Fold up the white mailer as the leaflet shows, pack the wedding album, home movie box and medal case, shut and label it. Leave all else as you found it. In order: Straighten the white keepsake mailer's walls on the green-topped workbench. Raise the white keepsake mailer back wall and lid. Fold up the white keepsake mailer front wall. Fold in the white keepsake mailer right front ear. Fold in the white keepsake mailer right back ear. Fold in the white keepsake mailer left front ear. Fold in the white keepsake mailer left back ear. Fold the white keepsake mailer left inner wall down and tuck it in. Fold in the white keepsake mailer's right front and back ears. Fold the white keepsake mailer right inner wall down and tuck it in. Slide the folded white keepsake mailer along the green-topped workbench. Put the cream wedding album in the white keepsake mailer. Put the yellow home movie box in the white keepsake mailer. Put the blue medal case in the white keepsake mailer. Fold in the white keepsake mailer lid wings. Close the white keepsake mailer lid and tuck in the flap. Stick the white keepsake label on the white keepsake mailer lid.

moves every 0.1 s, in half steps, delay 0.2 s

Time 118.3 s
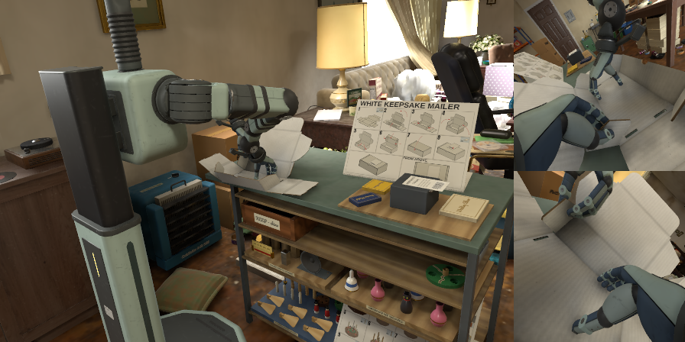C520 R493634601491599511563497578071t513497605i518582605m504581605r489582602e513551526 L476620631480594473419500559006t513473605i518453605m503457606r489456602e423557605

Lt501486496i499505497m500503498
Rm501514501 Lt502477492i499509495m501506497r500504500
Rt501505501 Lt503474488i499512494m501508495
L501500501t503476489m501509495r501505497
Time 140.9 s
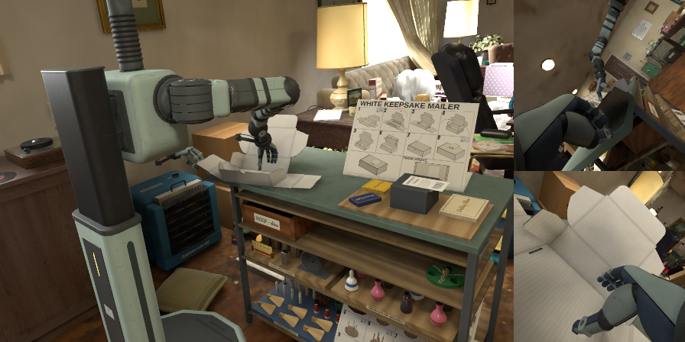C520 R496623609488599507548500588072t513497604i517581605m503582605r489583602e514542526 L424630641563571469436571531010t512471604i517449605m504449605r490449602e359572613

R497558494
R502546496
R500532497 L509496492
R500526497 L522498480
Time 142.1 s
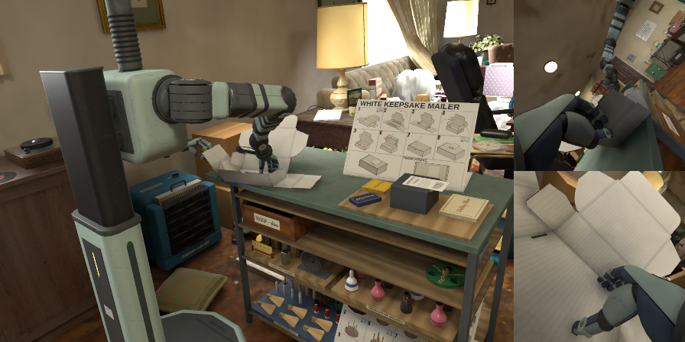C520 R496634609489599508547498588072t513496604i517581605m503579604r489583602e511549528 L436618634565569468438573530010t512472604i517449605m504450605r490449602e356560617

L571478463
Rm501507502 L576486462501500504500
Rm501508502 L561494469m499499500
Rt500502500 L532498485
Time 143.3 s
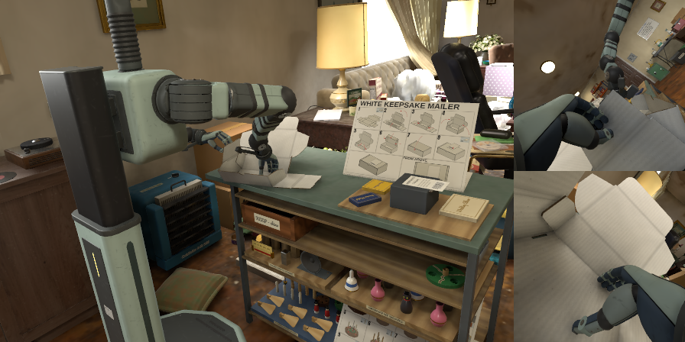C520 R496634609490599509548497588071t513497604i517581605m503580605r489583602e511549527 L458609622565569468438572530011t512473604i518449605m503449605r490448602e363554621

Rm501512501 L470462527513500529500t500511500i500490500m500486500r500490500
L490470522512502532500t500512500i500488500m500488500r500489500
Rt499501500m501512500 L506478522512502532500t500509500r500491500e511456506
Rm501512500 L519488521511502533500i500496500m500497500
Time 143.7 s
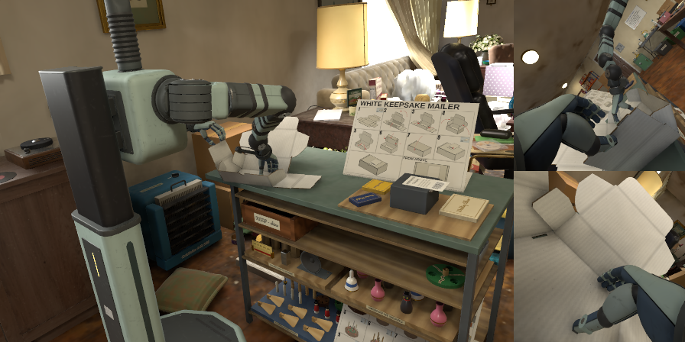C520 R496634609490599509548497588070t513498605i517581605m503580605r489583602e511549527 L450602628553581475427559535033t512483604i518437605m503436605r490438602e356540622

Rm501513500 L526496520508502533500
Rt499500499 L536504519505502533500
L540512518505502533500
L546518518505502533500
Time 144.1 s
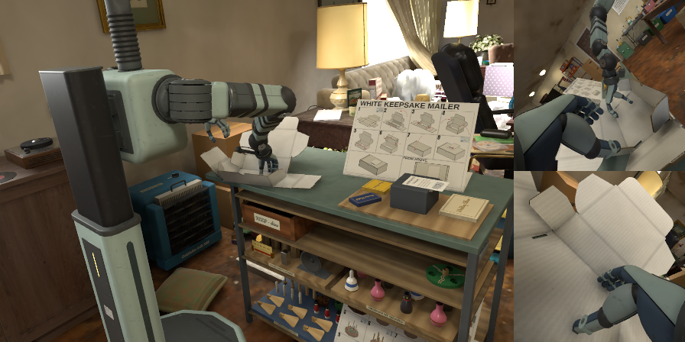C520 R496634609490599509548497588071t512498605i517581605m503581605r489583602e511549528 L453599633529594482415534541049t512491604i518429605m503429605r490429602e362531623

Rt500501500 L549524518504502534500
L551528518501502534500
L552528516501502531500
Rm500508500 L535518509502502520500
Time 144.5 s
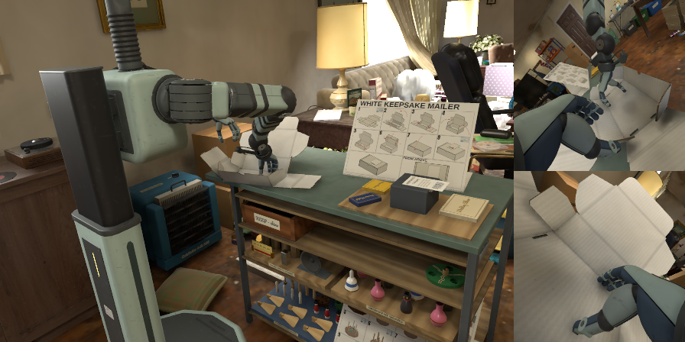C520 R496634609490599509548497588073t512497604i517581605m504584605r489583602e511549528 L462604637505599484410511543049t512491604i518429605m503429605r490429602e382527624

L513506502
Rm499507501
Rm499506501 L499500501500500500500
R499522493t500501501m499504501
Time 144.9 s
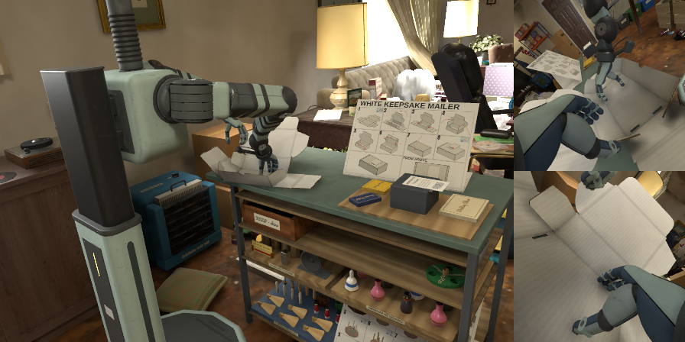C520 R496634609489599509547497588074t512497604i517581605m504585605r489583602e511549528 L467607638493599484410500544049t512491604i518429605m503429605r490429602e397528622

Rt501501501
Rm499503501
hold
Rt501506501i500497501m500499501
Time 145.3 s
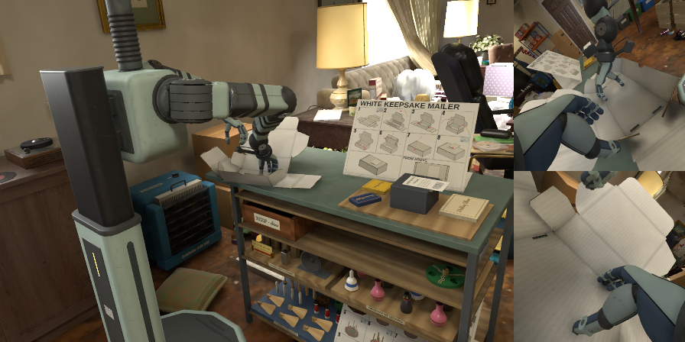C520 R496634609489599509547497588074t512497605i517581605m504585605r489583602e511549528 L467607638492599484410500544049t512491604i518429605m503429605r490429602e398528622

Rt501512501i500494501m500497500 L501502501
Rt501518501i500491501m500495501 L503502503
L501502501
Rt501515501i500498500
Rt501510501i500502500
Rt500505501i500505500m499496501 L500510500499500501500t500496500i500503500m500503500r500503500
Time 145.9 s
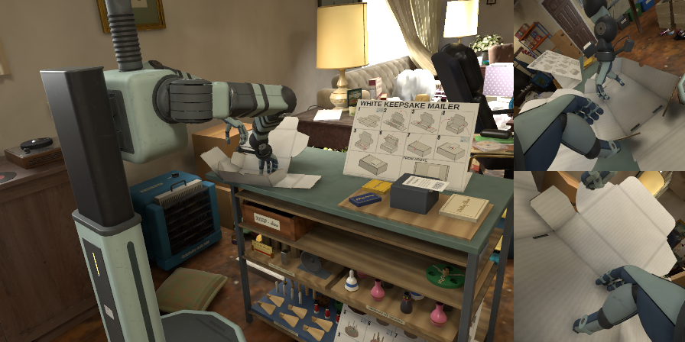C520 R496634609489599508547498588068t512499605i517573606m504586604r489583602e511549528 L467607639493599484410500544049t512491604i518429605m503429605r490429602e398529622

Rt500503500i500505499 L503534500496500501500t500494500i500506500m500505500r500505500
L506554500493500504500r500505500
Rt500507501i500500499 L506562497491500505500t500495500i500505500m500505500r500505500
Rt501505501i500501500 L506554497493500504500t500496500i500505500m500505500r500505500
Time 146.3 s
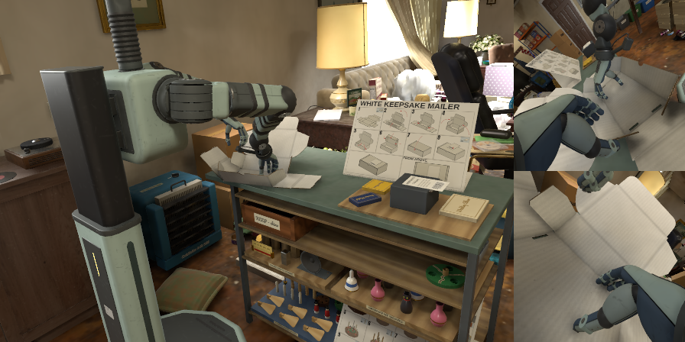C520 R496634609489599508547498588069t512499605i517577606m504585604r489583602e511549528 L467610639492598483410500544044t512488605i518432605m503432605r490432602e399531622

Rt501504500m500497501 L504530496494500503500t500496500m500505500r500505500
Rt501502500i500502500 L506508497496500501500t500496500i500504500m500505500r500505500
Rm500498501 L507498496497500503500t500496500i500504500m500505500r500505500
Rt500501500i500502500 L506498495497500503500t500496500i500504500m500505500r500505500
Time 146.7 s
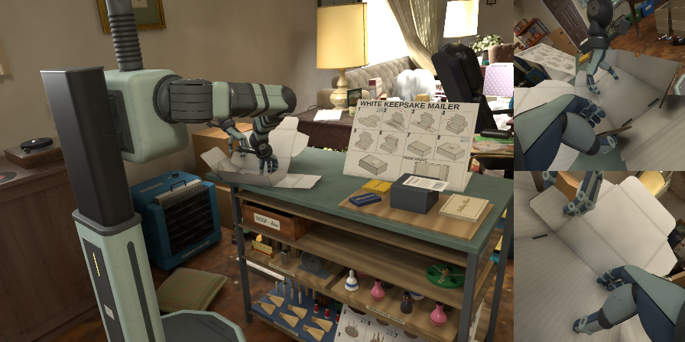C520 R496634609489599508547498588070t512498605i517578606m504585604r489583602e511549528 L468621639489597477410500544032t512483605i518438605m503438605r490438602e405541619

L504500496496500501500t500495500i500504500m500505500r500505500
L504500496496500501500t500495500i500504500m500505500r500505500
L507500496497500503500t500495500i500504500m500505500r500505500
Rt500501501 L507498496496500504500t500495500i500504500m500505500r500505500
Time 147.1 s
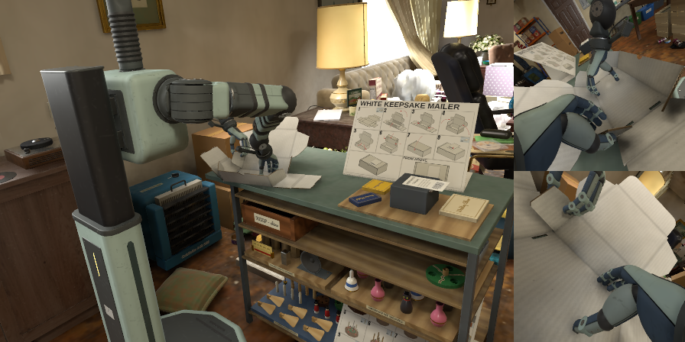C520 R496634609489599508547498588072t513498604i518580606m504585604r489583602e511549528 L469620638488596475410500544024t512480605i518443605m503444605r490444602e408543618

L506498495494500503500t500495500i500504500m500505500r500505500
L506500495496500501500t500494500i500504500m500505500r500505500
L504500496497500503500t500494500i500505500m500505500r500505500
Rt500504500i500498500m499497501 L504500496497500503500t500497500i500505500m500505500r500505500
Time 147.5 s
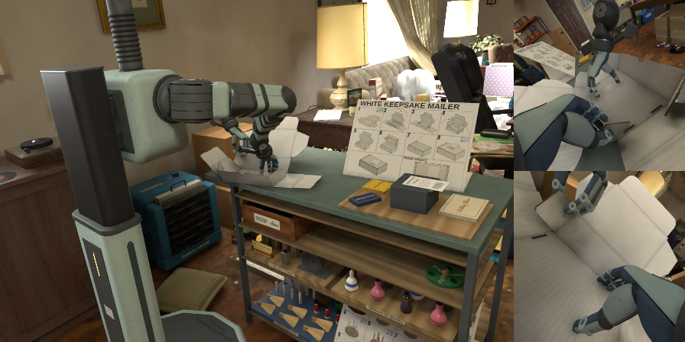C520 R496634609489599508547498588072t512498605i518581606m504584604r489582602e511549528 L471620637486595471410500544011t513473605i518448605m503451605r490451602e411545616

Rt500507500i500496500 Lt500500499i500505500m500505500r500504500
L500500497i500505500
Rt500505501i500500501 Lt500494498i500502499m500501499r500501499
Rt500503501i500502500 Lt502482494i499506497m500502498r500502499
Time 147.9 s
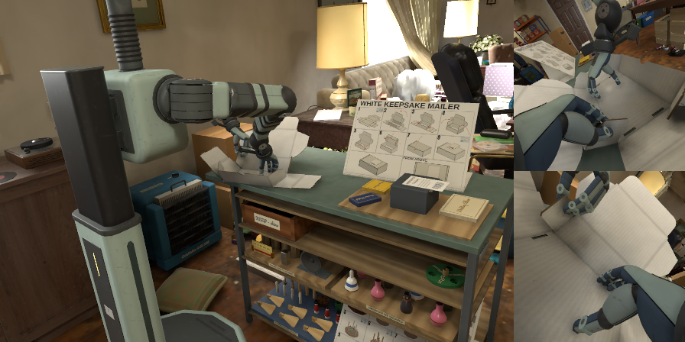C520 R496634609489599508547499588071t512498605i518579606m504585604r489583602e511549528 L472620637485594470410500544003t513470605i518454605m503456606r490456603e413547615

Rt500502501 Lt503473489i499510495m501505497r500503499
Lt503472487i499513494m501508496r501504498
Lt503474487i499513493m501509495r501505497
Lt503475488i500514493r501506497
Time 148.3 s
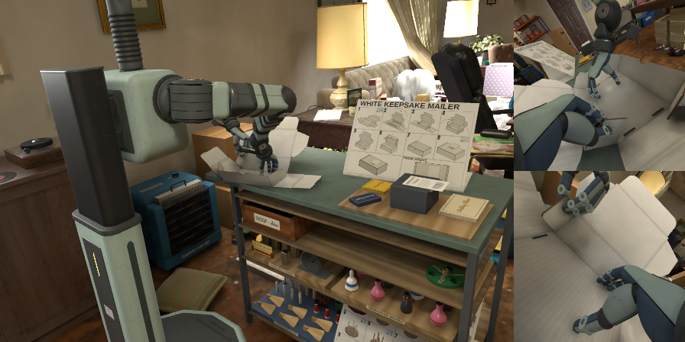C520 R496634609489599508547499588071t512498605i518579606m504585604r489583602e511549528 L472620637485594470410500544000t513467604i518456605m503456605r489456603e413547615

Rt500503500 L499498499r501505498
Rt500504500 L497498497
hold
Rt500503500
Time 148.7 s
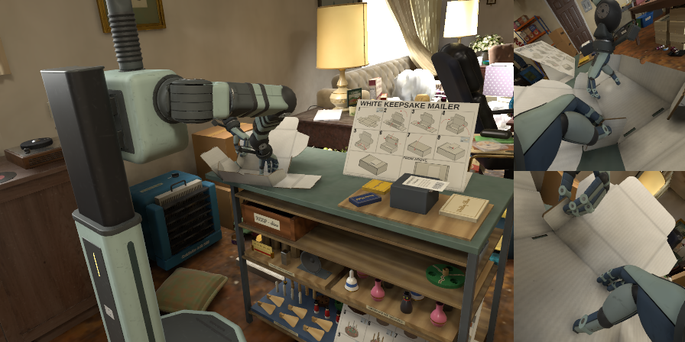C520 R496634609489599508547499588071t512498605i518579606m504584604r489583602e511549528 L472620637485594470410500544000t512466604i514457604m505456605r489456602e413547615

Rt500502501i500501500
Rt500501501m500498502
Rt500501500i500501500 L495500491507498496500
L488502481519498491500
